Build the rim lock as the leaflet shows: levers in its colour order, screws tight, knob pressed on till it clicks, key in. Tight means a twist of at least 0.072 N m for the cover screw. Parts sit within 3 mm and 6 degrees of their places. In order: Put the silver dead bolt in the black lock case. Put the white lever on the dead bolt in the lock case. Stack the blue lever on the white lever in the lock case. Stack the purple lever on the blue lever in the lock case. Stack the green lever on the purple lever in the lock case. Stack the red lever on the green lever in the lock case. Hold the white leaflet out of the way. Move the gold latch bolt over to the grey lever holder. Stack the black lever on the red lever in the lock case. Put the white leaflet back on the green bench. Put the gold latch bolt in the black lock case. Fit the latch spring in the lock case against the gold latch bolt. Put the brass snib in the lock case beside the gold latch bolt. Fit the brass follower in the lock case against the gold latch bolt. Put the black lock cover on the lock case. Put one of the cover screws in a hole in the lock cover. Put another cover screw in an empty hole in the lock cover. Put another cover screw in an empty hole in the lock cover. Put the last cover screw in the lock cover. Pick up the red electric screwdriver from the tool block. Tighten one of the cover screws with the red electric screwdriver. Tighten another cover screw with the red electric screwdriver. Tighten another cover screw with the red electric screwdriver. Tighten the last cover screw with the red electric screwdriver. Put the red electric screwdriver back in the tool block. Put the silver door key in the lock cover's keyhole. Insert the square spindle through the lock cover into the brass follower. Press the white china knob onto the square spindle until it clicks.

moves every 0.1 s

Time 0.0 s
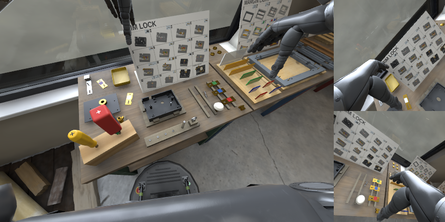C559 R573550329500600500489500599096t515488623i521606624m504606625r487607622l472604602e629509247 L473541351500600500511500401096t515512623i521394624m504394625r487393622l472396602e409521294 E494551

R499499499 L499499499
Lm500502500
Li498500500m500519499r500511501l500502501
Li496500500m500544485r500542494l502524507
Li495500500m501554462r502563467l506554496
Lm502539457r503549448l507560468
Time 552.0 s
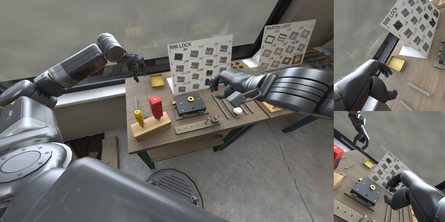C554 R548578329491595530473469591016t516533623i524564625m506564625r490540565l479539559e627544254 L462595380500600500465500406046t515483624i523423625m506423626r490460566l478461559e392562311 E521551

R526550500504503501500t501515495i499492498m499493497r500501498l500501498
R524551500504503501500t499496501i500500501m500501500r500500501l501500500
R523551499503502501500l500500501
R520546499503502501500
R516540499t500495501m500501501l500500501e502521485
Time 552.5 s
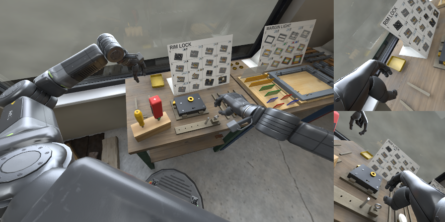C554 R559604330490593536478463590019t515530624i524564626m506565625r490540566l478539559e631561242 L462595380500600500465500406046t515483624i523423625m506423626r490460566l478461559e392562311 E521551

R510531499e500515492
R505521500501501500500e499511497
R501513500
R500507500
R500502499
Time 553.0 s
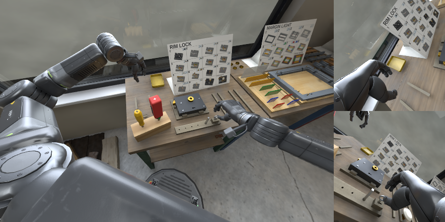C554 R561613330491593536479462590020t515529624i524564626m506565625r490540566l479539560e631566240 L462594380500600500465500406046t515483624i523423625m506423626r490460566l478461559e392562311 E521551

hold
hold
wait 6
R501501500
R501504500501499500500
R501509500
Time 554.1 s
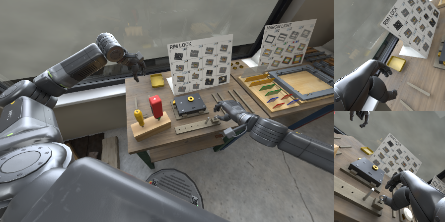C554 R561613330491592537478462590020t515529624i524564626m506565625r490540566l479539560e631567239 L462594380500600500465500406046t515483624i523423625m506423626r490460566l478461559e392562311 E521551

R501512499
R500511499
R500508499
R500503500
hold
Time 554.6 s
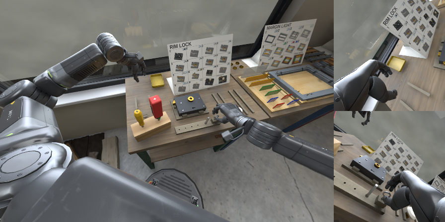C554 R561618331490592537478462590020t515529624i524564626m506565625r490540566l479539560e630570239 L462594380500600500465500406046t515483624i523423625m506423626r490460566l478461559e392562311 E521551

hold
hold
Rt500505500i500494499m500495500
hold
Rt500505500i500494500m500495500
Rt500504500i500496500m500495500
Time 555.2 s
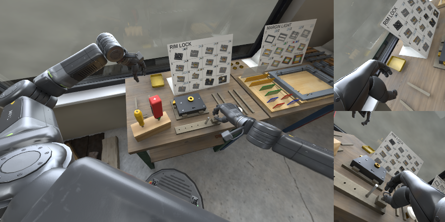C554 R561618331490592537478462590009t515534624i524558625m506559625r490540566l479539560e630570239 L462594380500600500465500406046t515483624i523423625m506423626r490460566l478461559e392562311 E521551

Rt500504500i500496500m500495500
Rt500504500i500495500m500495500
Rt500504500i500495500m500495500
Rt500504500m500495500
Rt500504499i499498499m500499499r500500499l500500499
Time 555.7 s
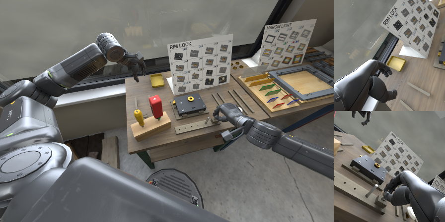C554 R561618331490592537478462590000t515538625i524553626m506553626r490540566l479539560e630570239 L462594380500600500465500406046t515483624i523423625m506423626r490460566l478461559e392562311 E521551

Rt501509496i499497498m500498497r500500497l500500498
Rt502513494i498495497m499496496l501500497
Rt502511496r500500497
Ri499494498m499495498r500500497l501501497
R500497499m500495498r500500497
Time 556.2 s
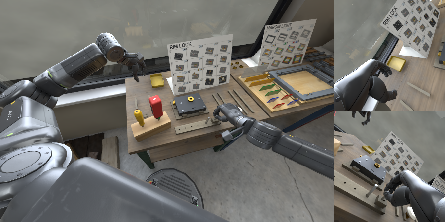C554 R561618331490592537478462590000t515541623i524553625m506553624r490540562l479540556e630570239 L462594380500600500465500406046t515483624i523423625m506423626r490460566l478461559e392562311 E521551

R500494499r500500497l500500498
R501491499r500500497l500500498
R501489499
R500488499r500501498l500501498
R500488499
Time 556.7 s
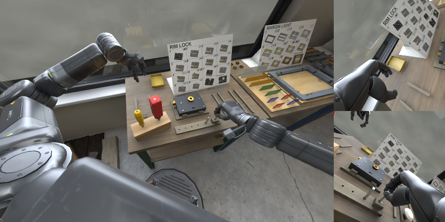C554 R561614331491592537478462590000t515541623i524552625m506552624r491540558l479540552e630568239 L462594380500600500465500406046t515483624i523423625m506423626r490460566l478461559e392562311 E521551

R500488499
R500488499r499501499l500501499
R500488499
R500488499
R501488499r500501499
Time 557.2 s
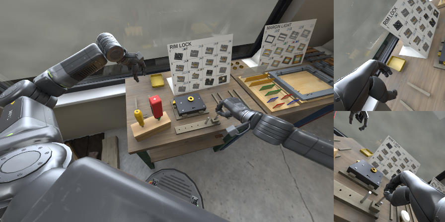C554 R561608330490592537478462590000t515541623i524552625m506552624r490541557l478542551e631565239 L462594380500600500465500406046t515483624i523423625m506423626r490460566l478461559e392562311 E521551

R501490499e501492500
R500493499e501493501
R500495499
hold
hold
R500499499
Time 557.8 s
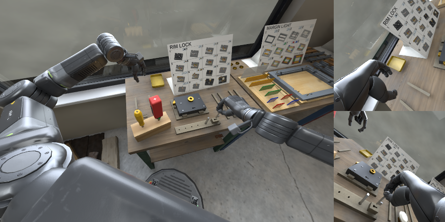C554 R561606331490592537478462590000t515541623i524552625m506552624r490542556l478542551e631562240 L462594380500600500465500406046t515483624i523423625m506423626r490460566l478461559e392562311 E521551

hold
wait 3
R495498502
R489496506
R480494512501499500500
R472492518
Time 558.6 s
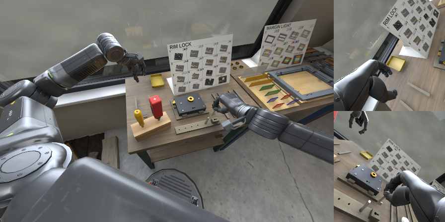C554 R555605334490592538477461589000t515541623i524552625m506552624r490542556l478542551e629563245 L462594380500600500465500406046t515483624i523423625m506423626r490460566l478461559e392562311 E521551

R463490524500498500500e480499543
R458488527500498501500
R462490524500498501500
R469495519
R479500513501499500500i498494498m500496499r500501499
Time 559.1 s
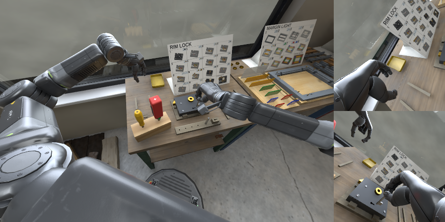C554 R537601346488592537475461589000t515541623i524552625m506552624r490542556l478542551e618564265 L462595380500600500465500406046t515483624i523423625m506423626r490460566l478461559e392562311 E521551

R488506506
R495508502
R499508500
R501506499
R501504498
